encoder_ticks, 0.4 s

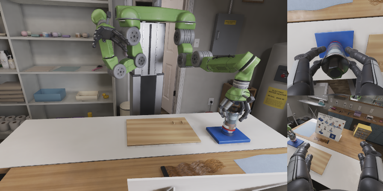R joints 67 -23 83 110 131 -150 131, 379 -345 411, 89 11 -45, 19 -97 15, 126, tips 18 -74 147, 18 74 147, -18 74 147, -18 -74 147. L joints -3 28 62 13 46 -128 123, 636 168 107, 1 -1 -100, -26 -96 0, 48, tips 18 33 146, 18 -31 146, -18 -31 146, -18 31 146. Torso joints 714. Base. Camera 1125 -434 468, -88 29 -38, 30 95 3
2812,1787,2990,3299,3538,343,3539,126,18,-74,147,18,74,147,-18,74,147,-18,-74,147,2016,2363,2758,2193,2570,595,3449,48,18,33,146,18,-31,146,-18,-31,146,-18,31,146,714,0,0,2048

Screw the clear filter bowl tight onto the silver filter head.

2811,1787,2990,3298,3538,343,3540,126,18,-74,147,18,74,147,-18,74,147,-18,-74,147,2014,2375,2718,2233,2590,558,3164,37,18,26,147,18,-26,147,-18,-31,147,-18,31,147,714,0,0,2048
